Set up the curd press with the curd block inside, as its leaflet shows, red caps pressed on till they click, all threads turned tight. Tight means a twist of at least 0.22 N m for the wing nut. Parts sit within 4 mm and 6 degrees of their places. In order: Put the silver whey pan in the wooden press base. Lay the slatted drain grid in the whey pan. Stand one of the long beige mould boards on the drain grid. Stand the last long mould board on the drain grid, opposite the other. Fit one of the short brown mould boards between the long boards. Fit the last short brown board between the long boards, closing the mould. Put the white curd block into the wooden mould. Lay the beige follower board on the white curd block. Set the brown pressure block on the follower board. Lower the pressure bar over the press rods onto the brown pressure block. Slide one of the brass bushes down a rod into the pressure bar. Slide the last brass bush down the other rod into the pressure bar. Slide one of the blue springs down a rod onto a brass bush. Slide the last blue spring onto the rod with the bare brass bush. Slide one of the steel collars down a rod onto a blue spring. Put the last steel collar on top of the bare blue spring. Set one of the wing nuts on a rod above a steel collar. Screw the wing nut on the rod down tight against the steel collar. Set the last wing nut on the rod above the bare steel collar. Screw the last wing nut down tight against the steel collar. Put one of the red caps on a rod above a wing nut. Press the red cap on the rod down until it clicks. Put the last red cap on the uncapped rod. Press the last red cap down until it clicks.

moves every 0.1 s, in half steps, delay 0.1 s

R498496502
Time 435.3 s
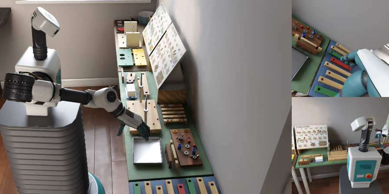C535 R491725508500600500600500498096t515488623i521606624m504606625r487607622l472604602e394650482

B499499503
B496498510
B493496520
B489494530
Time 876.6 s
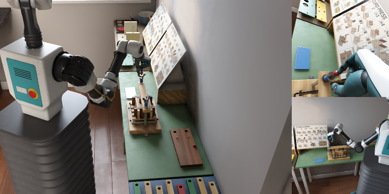C535 R498731652500600501540499592013t515527625i516566626m506544574r490540566l479539559e451724575

hold
R498518496
hold
hold
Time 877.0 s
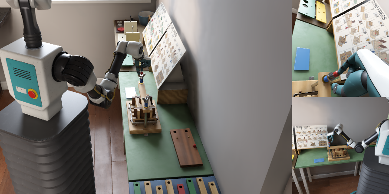C535 R498731652501600502540498592012t515527625i515566625m506544574r490540566l479539559e451725574

R498500496
R501484492i500501500
R518478473496508500500
R537480451498516500500
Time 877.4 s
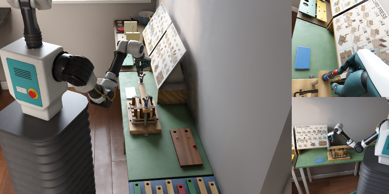C535 R499730651500600500540500592013t515527625i515566625m506544574r490540566l479539559e451724574

R551502428500522500500
R560522418500524500500
R566536413500528500500
R566540415500528500500
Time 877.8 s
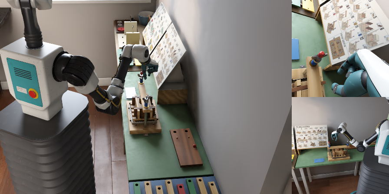C535 R510732637500600500554500584013t515527625i515566625m506544574r490540566l479539559e459728565

R564544415500528500500
R564546415500528500500
R564546415500528498500
R564546415500528498500
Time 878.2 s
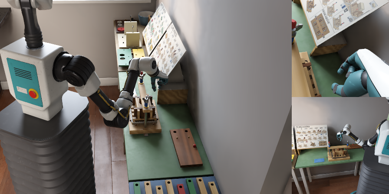C535 R525743619500600500571500570013t515527625i515566625m506544574r490540566l479539559e473732540

R562548417500528500500
R562548417500528500500
R564550417500528500500
R564550417500526500500
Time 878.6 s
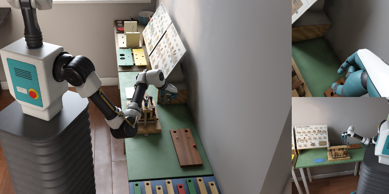C535 R537752604500600500582500558013t515527625i515566625m506544574r490540566l479539559e480729524

R564552417498528500500
R563552419498528498500
R563552421500528498500
R563550419500526498500
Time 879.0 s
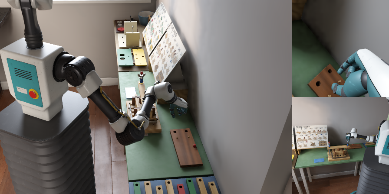C535 R550763588500600500591500541013t515527625i515566625m506544574r490540566l479539559e487722509

R563550419500526500500
R561552420500528500500
R559552424500528500500
R553544432500524498500
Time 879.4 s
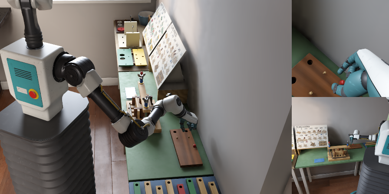C535 R564775570499600500598501521013t515527625i515566625m506544574r490540566l479539559e491716500

R542534447500518498500
R527522462500514498500
R513510483
hold
